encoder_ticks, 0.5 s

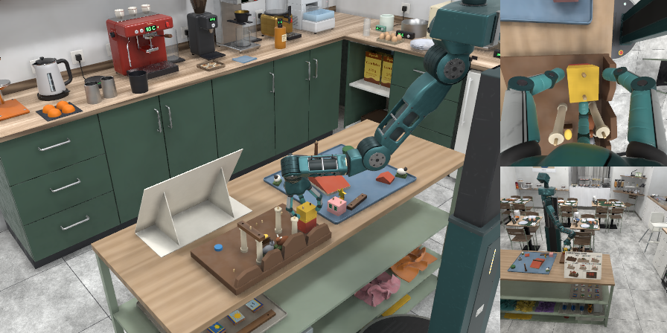R joints -54 29 63 -44 -101 -106, 378 270 119, -13 -28 -95, -86 52 -3, 68, tips 0 -43 152, 37 21 152, -37 21 152. Torso joints 835. Base. Camera -636 1324 1111, 68 -54 -49, -64 -77 -4
1433,2373,2762,1547,898,840,68,0,-43,152,37,21,152,-37,21,152,835,0,0,2048

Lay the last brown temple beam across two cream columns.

1483,2346,2960,1507,772,753,67,0,-41,152,34,20,152,-35,21,152,835,0,0,2048
